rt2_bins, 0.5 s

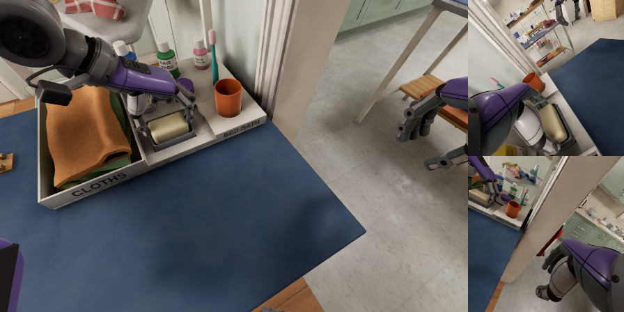R 405 -228 122, 0 0 -100, 94 35 0, 34, tips 15 22 124, 21 71 126, 4 71 125, -12 72 122. L 459 179 53, 0 0 -100, -59 81 0, 67, tips 15 -5 124, 24 -87 125, 6 -88 125, -10 -43 56. Base. Head 8 56. Camera 198 10 355, 55 8 -83, 14 -99 0

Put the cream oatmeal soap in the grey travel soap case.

0 128 128 128 128 128 128 165 128 128 128 128 128 128 128 128 128 128 128 128 128 128 127 128 128 128 112 127 140 129 129 121 128 128 122 128 128 128 128 128 128 128 128 128
